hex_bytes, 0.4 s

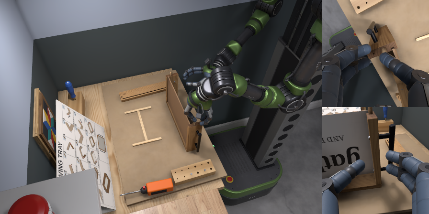R 108 942 955, -96 21 -20, -21 -1 98, 31, tips 0 -25 145, 12 24 146, -12 24 147. L 126 852 640, 4 100 -1, -97 4 23, 13, tips 0 15 145, 12 -15 146, -12 -16 147. Base. Camera 1951, -2 77 64, 100 3 0

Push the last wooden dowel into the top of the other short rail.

800800800800800800BF18008008008008008008008008007FE80480B800800800DA3800800800800800800800800800800800800
